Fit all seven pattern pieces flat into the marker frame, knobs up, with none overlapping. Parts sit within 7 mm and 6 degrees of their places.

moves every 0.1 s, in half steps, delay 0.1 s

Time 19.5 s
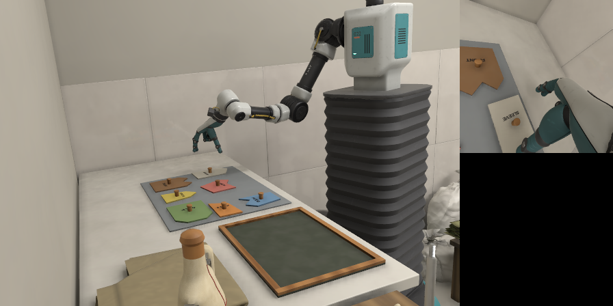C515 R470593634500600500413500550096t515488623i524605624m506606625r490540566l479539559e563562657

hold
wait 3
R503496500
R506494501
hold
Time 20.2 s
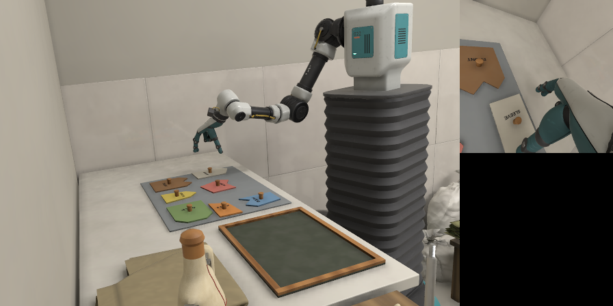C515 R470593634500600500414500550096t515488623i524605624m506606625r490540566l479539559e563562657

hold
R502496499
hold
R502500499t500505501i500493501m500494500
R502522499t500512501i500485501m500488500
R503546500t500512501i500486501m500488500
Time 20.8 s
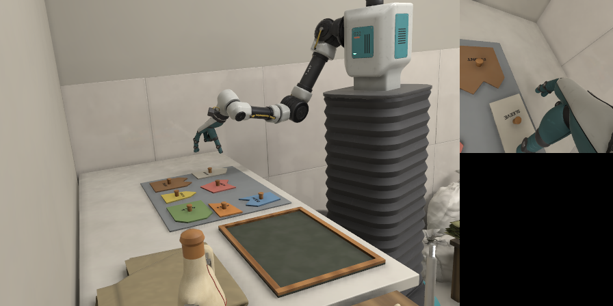C515 R470595634500600500413500550091t515493624i524598626m506601625r490540566l479539559e563562657

R503562500502500499500t500513500i500489500m500488500
R500560500t500512500i500489500m500488500
R502540499t500513500i500489500m500488500
R502514499t500513500i500489500m500488500
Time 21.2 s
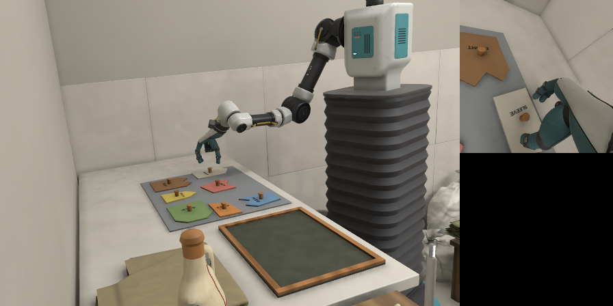C515 R470606634501600501413501550060t515509624i524582626m506585625r490540566l479539559e565563656

Rt500511500i500488500m500488500
Rt500510500i500493500m500488500
Rt500508500i500494500m500495500
Rt500502500i500497500m500495500
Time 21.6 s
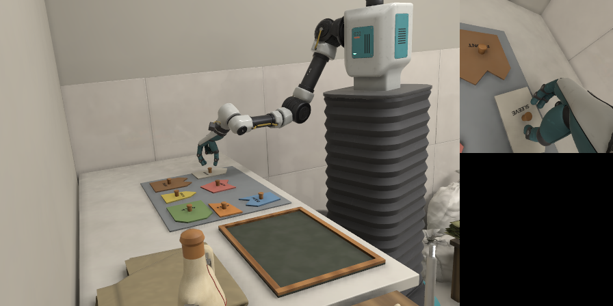C515 R470607634501600500413500550035t515522624i524572626m506571625r490540566l479539559e565563656

Rt500503500i500497500
Rt500504499i500496499m500496499
Rt500502500i500499500m500499500
hold
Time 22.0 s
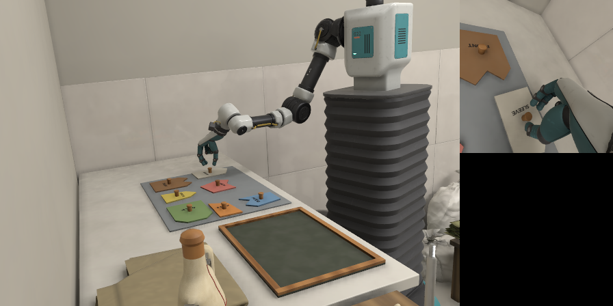C515 R470606634501600500413500550029t515525624i524568626m506569625r490540566l479539559e565563656

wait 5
R502506499500500503500t500505500i500494500m500495500
R503514498
R504524499t500505500i500494500m500495500
R503526500t500504500i500494500m500495500
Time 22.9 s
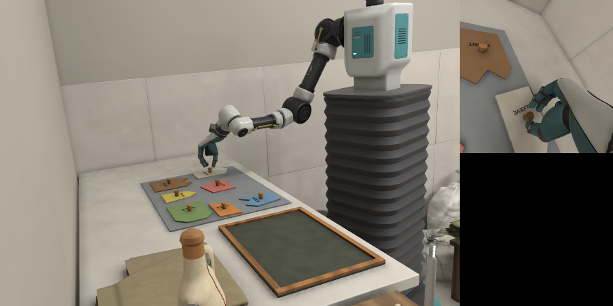C515 R470609634500600500413499550019t515529624i524563626m506564625r490540566l479539559e565563656

R503522500t500504500i500494500m500495500
R502514499t500504500i500493500m500495500
R502506499t500505500i500493500m500494500
Rt500502499i500498499m500499499
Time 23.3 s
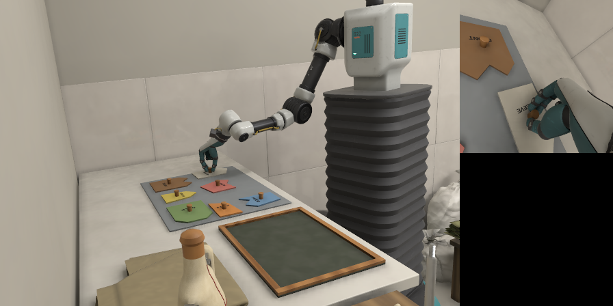C515 R470613634500600500413500550009t515533625i524556626m506558626r490540566l479539559e566563655

Rt500503499i499499499m500499499r500501498l500501498
Rt500506499i499498499m500498499r500500497l500500498
Rt500506499i499496499m500496499r500500497l500500497
Rr500500497l500500498
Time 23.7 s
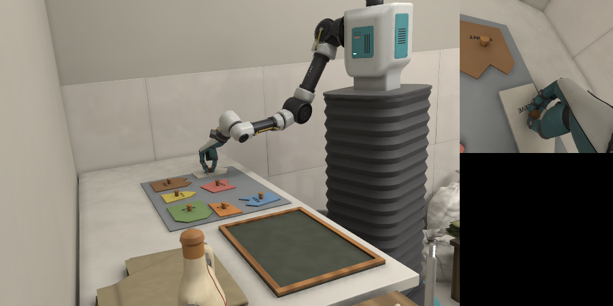C515 R470613634499600500413499550007t515534625i524555626m506558625r490540563l479539557e566563655

hold
Rr500501498l500501499
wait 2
R502492499
R502486499
R504466499
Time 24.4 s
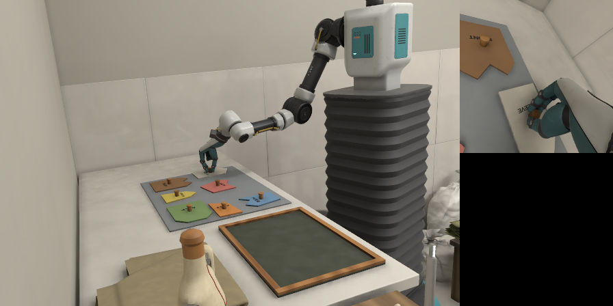C515 R470613634500600500414500550007t515534625i524555626m506558625r490541561l478540555e566563655

R506446498500496500500
R512428493500482500500
R519424486500468500500
R526438481500460500500
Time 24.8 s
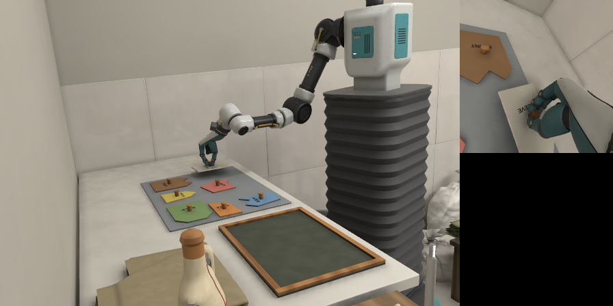C515 R471603633499600500410499544007t515534625i524555626m506558625r490541561l478540555e567564659

R529458478500458500500
R529476478500458500500t500506498i500497499r500501499l501500499
R529486478500456500500
R526492478500456500500
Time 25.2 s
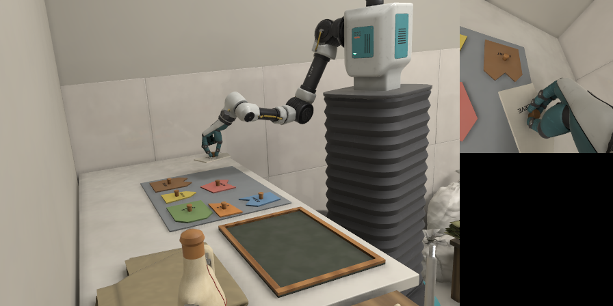C515 R476596629499600500401499517007t515534624i524555626m506558625r490541561l479540555e570565665

R527496479500456500500r500500499
R527496479498458501500
R529496478500456500500
R527496477500456500500
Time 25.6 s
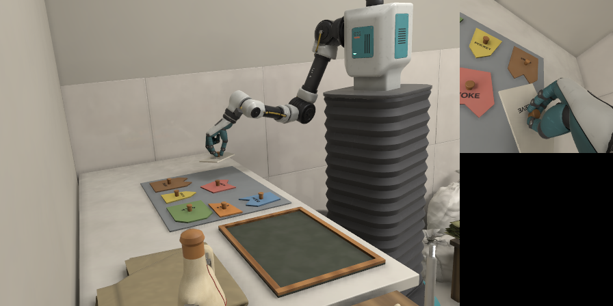C515 R481595625499600500401499487006t515535624i524554626m506558626r490541560l479540554e573566670

R526496478500456500500
R526496478500458500500
R527496479500458500500
R529498478499458498500
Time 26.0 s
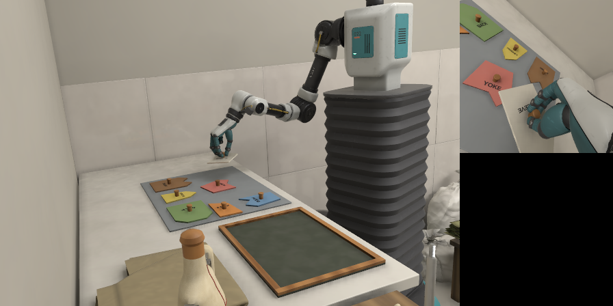C515 R486595621499600500409499458006t515535624i524554626m506558626r490541560l479540554e574565675

R527498477499456498500
R526496478498456501500
R526496478498458501500
R529496478500458500500
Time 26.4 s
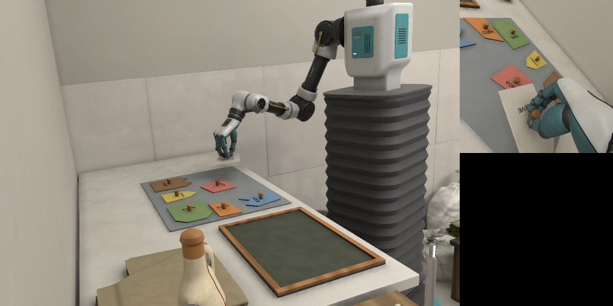C515 R491595617499600499425499434006t515535624i524554626m506558626r490541560l479540554e573564678

R527496477500456500500
R526496478500456500500
R526498478500456500500
R526498478499458498500
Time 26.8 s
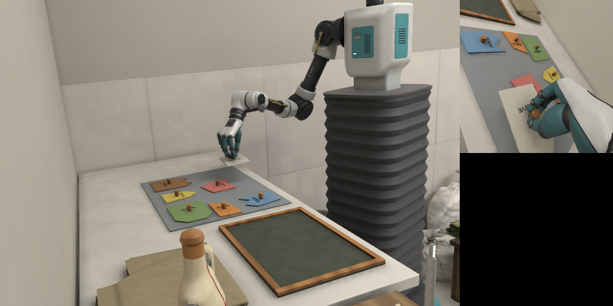C515 R497595612499600499448499415006t515535624i524554626m506558626r490541560l479540554e571563679

R526496478499458498500
R526496478500458500500
R526496478500458500500
R524498479500462500500
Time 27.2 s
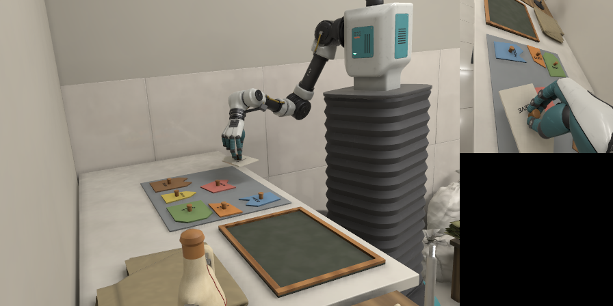C515 R502595608499600499475499403006t515535624i524554626m506558626r490541560l479540554e569562677

R521496484500468500500
R516498488500478500500
R511496492500486500500
hold
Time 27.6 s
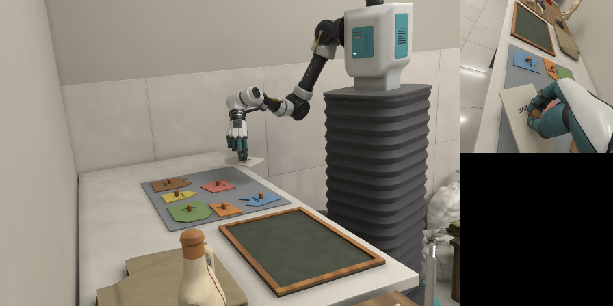C515 R505595605499600499494499400006t515535624i524554626m506558626r490541560l479540554e568562675

hold
hold
B502501503
B509506512
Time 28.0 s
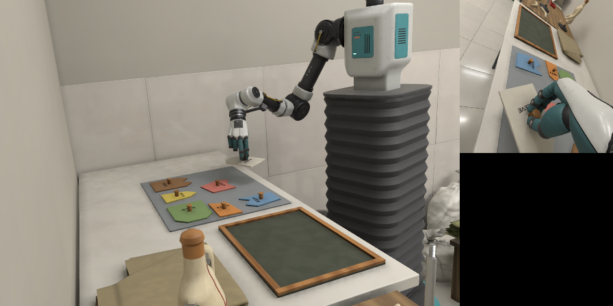C515 R505595605499600499496499400006t515535624i524554626m506558626r490541560l479540554e567562674

B519512526
R498500491502498499500 B529518539
B536523550
R497500490 B541528557
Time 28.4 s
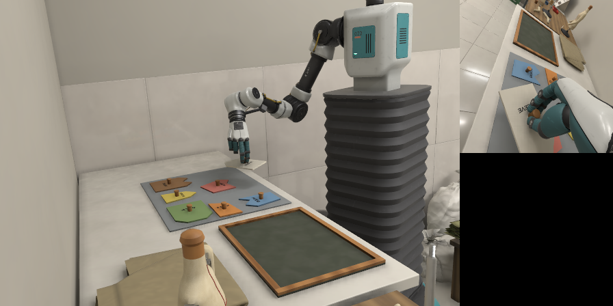C515 R505595585500600499505499400006t515535624i524554626m506558626r490541560l479540554e559563653

B544530560
B545530562
Rt501506499m500495498 B541528558
B537525552
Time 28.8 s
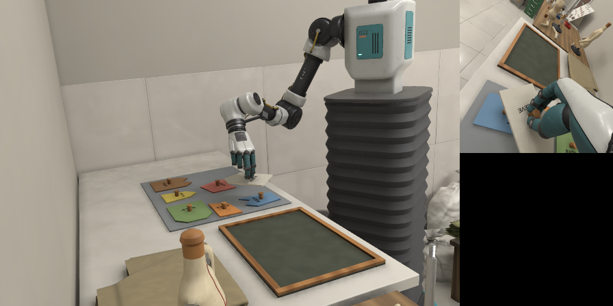C515 R508595539500600499523499403006t515535624i524554626m506558626r490541560l479540554e549562618

B530520542
B522514531
B513508518
hold
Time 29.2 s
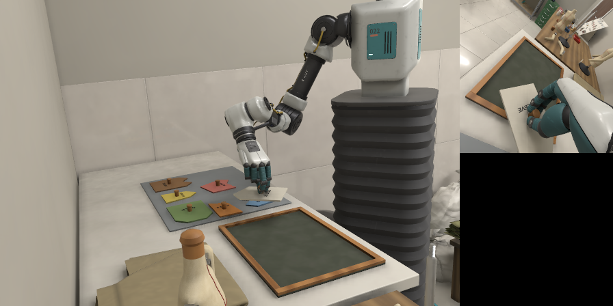C515 R515595512500600500534500406006t516535625i524554626m506557625r490541560l479540554e546562600

hold
hold
hold
hold
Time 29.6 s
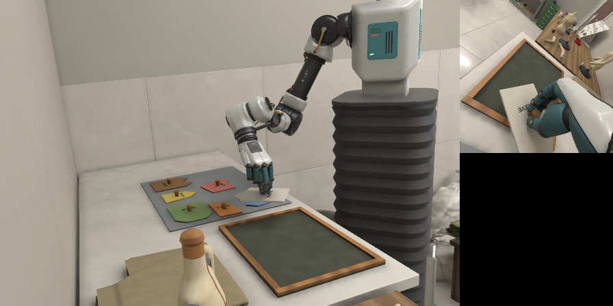C515 R515595512500600499534499406006t516535625i524554626m506557625r490541560l479540554e547562599

hold
hold
hold
hold
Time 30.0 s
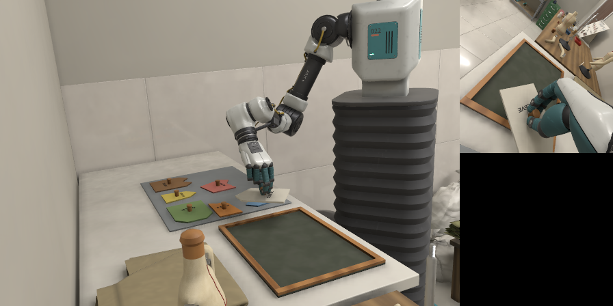C515 R515595511500600499534499406006t516535625i524554626m506557625r490541560l479540554e547562599

hold
hold
R506496498500496500500
R508496497498492501500
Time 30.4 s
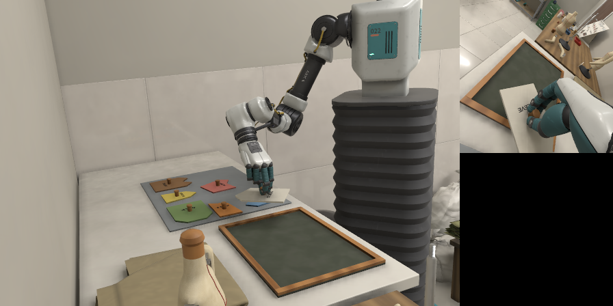C515 R515595512500600499535499406006t516535625i524554626m506557625r490541560l479540554e547562599

R514496495498484501500
R521498494498476501500
R527498492498466501500
R528498491497462502500
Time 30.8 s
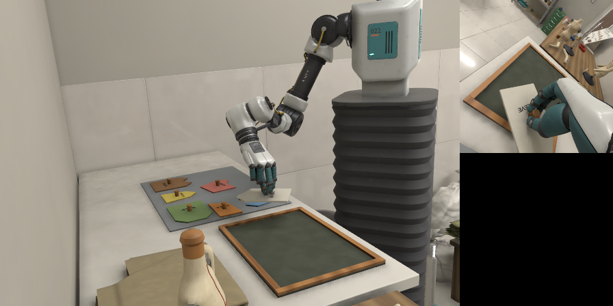C515 R518595511500600498546498411006t516535625i524554626m506557625r490541560l479540554e547563596

R527496492494466505500
R525496493490470507500
R526500495490468507500
R530504493495462504500
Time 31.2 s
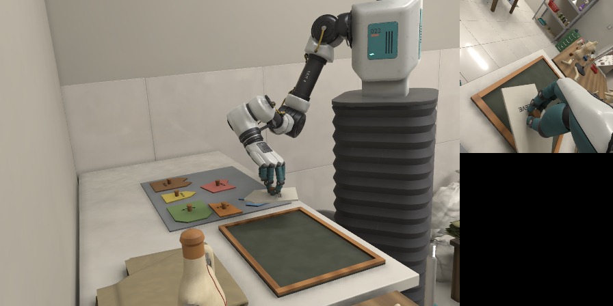C515 R523595509497600493565497424006t516535625i524553625m506557625r490541560l479540554e549563593

R533514490497458500500
R532526489497458500500
R527546492498466501500
R519558496498476501500
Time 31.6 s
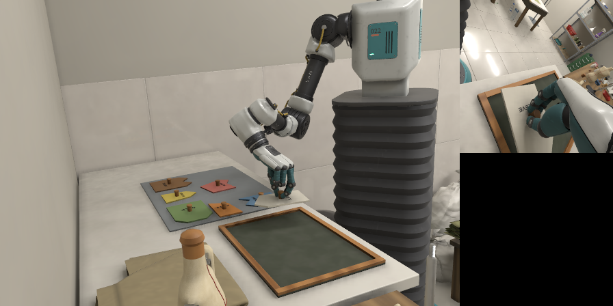C515 R529600507499599490584495445005t517535625i524553625m506557625r490541560l479540554e553564585

R512552499t498506498i499499500m500496498
R506534501498496501500
R501514502
hold
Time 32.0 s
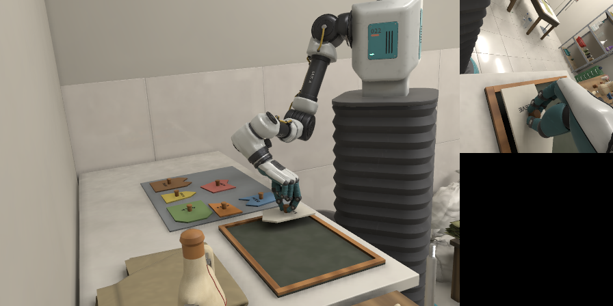C515 R530609507499599489588496452006t515535624i524554626m507558626r490541560l479540554e555565584

hold
hold
hold
R503500500496502501500
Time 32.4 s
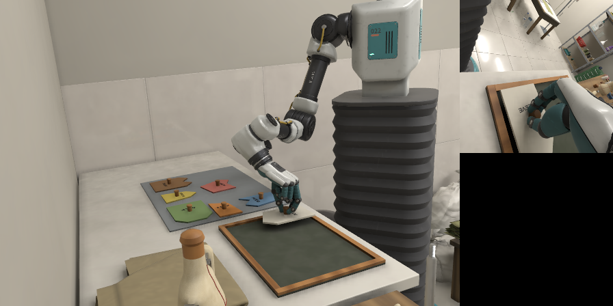C515 R530609507499599489588496452006t515535624i523554626m507558626r490541560l479540554e555565584

R504500502493502500500
R504502502493502500500
R503504500496502501500
R503508500
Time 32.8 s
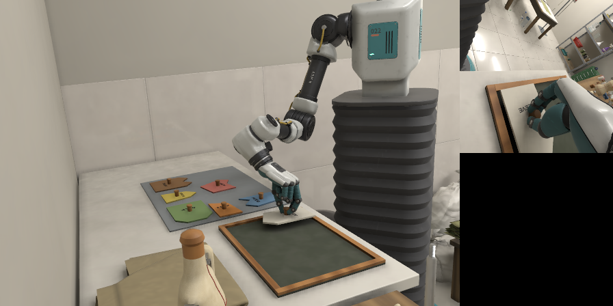C515 R530610507498599485587494451006t515535624i523554626m507558626r490541560l479540554e555565586

R502510499
R502508499
R503504500
R504502505
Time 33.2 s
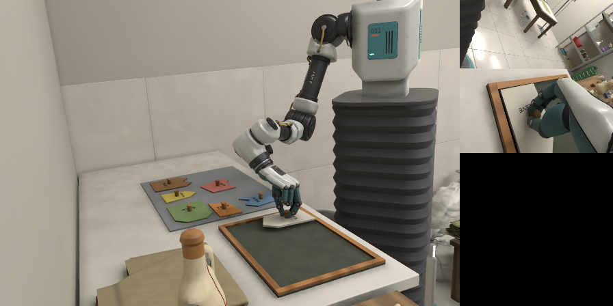C515 R530612507498599485587494451006t515535624i523554626m507558626r490541560l479540554e556566586

R506500508
R505502506504500499500
R503504500506500498500
R503506498509500498500
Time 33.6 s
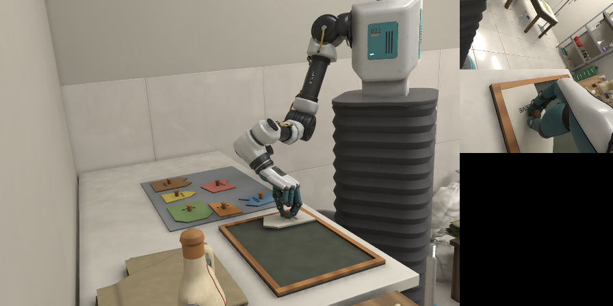C515 R531613508499599487587494451006t515535624i523554626m507558626r490541560l479540554e556566586

R503504498509500498500
R502500499
hold
hold
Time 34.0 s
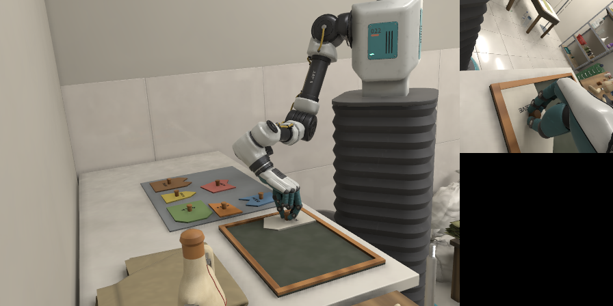C515 R531614507500600491587496450006t515534624i524554626m507558626r490541560l479540554e556565583

Rt500503499i500499500m500498499
Rt500499500i500499500m500499500
Rt500498500i500502500m500502500
Rt500496500i500505500m500504500
Rt500489500i500513500m500511500r500500502l500500501
Rt500487500i500515500m500511500l500499502
Rt500486500i500510500m500507500r500500503l500498503
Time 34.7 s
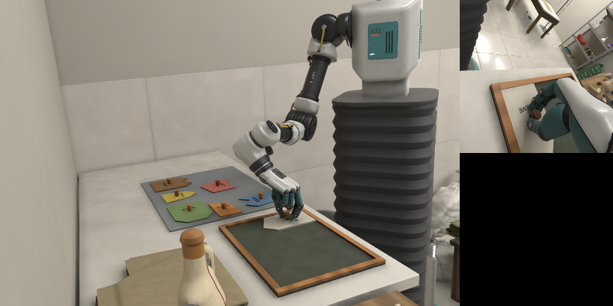C515 R531614507500600491587496450023t515528624i524565626m507568626r490541561l479540555e556565583

Rt500489500m500502500
Rm500499500r500500502l500500502
Rr500500502
Rt500497501l501500502
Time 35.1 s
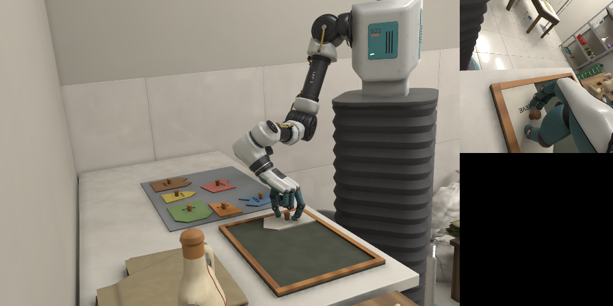C515 R531614508500600491587496450035t515519624i524569626m507569626r490541564l478539558e556565583

R503494500t501499501r500500502
R503486500t501500501r500499501l500500501
R502476499t501502501r500499501
R490456507502504499500t500506500
R470432523502512499500
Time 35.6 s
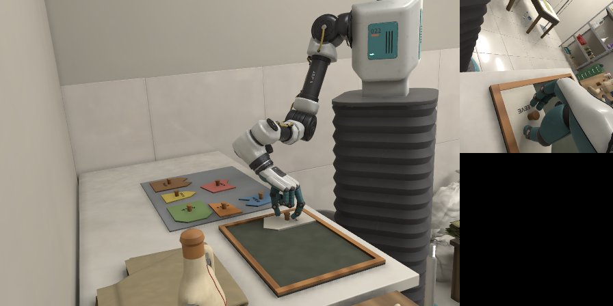C515 R531611508500600491587496450034t516519625i524569626m507569626r490540566l478539559e555565584

R444432542503524500500
R425458560503532500500t500502500
R410484570503538498500
R406496574502540499500
